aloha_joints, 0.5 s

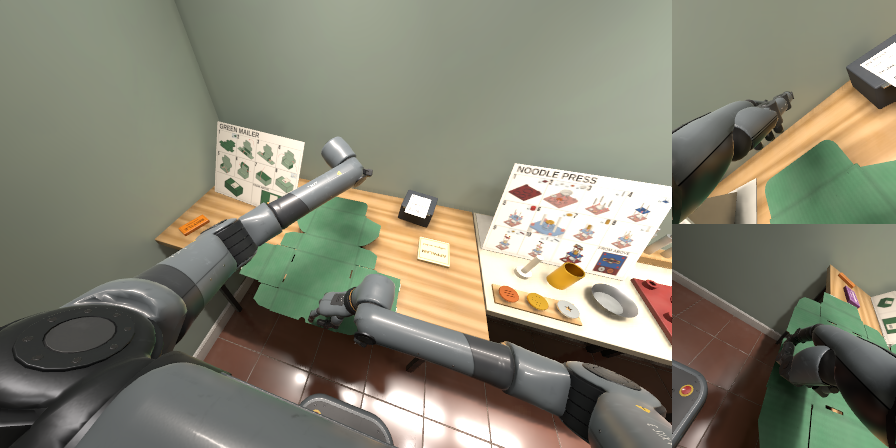R joints 39 31 -80 112 45 -52 3, 339 103 797, -8 -6 -100, 8 99 -6, 0, tips 36 77 94, 30 110 121, 6 40 65, -13 38 60. L joints 49 29 -38 71 28 -64 37, 756 168 957, 6 1 -100, -100 3 -6, 0, tips 67 -95 80, 27 -81 105, 6 -85 111, -16 -79 105. Torso joints 699. Head 18 47. Camera 126 25 1454, 65 21 -73, 31 -95 0
[0.861, 0.514, -0.669, 1.243, 0.489, -1.110, 0.649, 0.00, 0.067, -0.095, 0.080, 0.027, -0.081, 0.105, 0.006, -0.085, 0.111, -0.016, -0.079, 0.105, 0.675, 0.542, -1.389, 1.954, 0.783, -0.905, 0.052, 0.00, 0.036, 0.077, 0.094, 0.030, 0.110, 0.121, 0.006, 0.040, 0.065, -0.013, 0.038, 0.060, 0.699, 0.312, 0.820]

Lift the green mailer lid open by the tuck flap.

[0.863, 0.463, -0.698, 1.094, 0.474, -0.988, 0.630, 0.00, 0.067, -0.096, 0.079, 0.027, -0.081, 0.104, 0.006, -0.085, 0.111, -0.016, -0.079, 0.105, 0.677, 0.541, -1.389, 1.953, 0.785, -0.906, 0.052, 0.00, 0.036, 0.077, 0.094, 0.029, 0.110, 0.121, 0.006, 0.040, 0.065, -0.013, 0.038, 0.060, 0.699, 0.312, 0.820]
